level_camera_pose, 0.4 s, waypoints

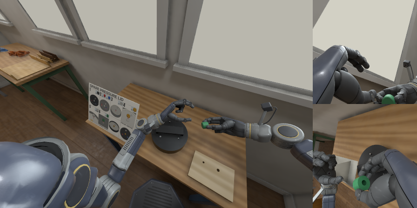R 232 418 248, -99 16 -4, 6 57 82, 23, tips 15 27 124, 24 64 125, 6 64 125, -11 43 56, -22 42 51. L 155 387 294, 97 0 -23, -16 71 -69, 46, tips 15 -16 125, 23 -77 125, 6 -77 125, -10 -40 66, -22 -39 60. Base. Camera 1557, 0 74 67, 100 0 0
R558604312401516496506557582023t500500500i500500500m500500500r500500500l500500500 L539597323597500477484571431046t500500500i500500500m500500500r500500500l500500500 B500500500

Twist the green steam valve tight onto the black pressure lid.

R555598319401503515512571569008t501510498i499494498m500497499r500499500 L539597324597500477483571431046r500500499
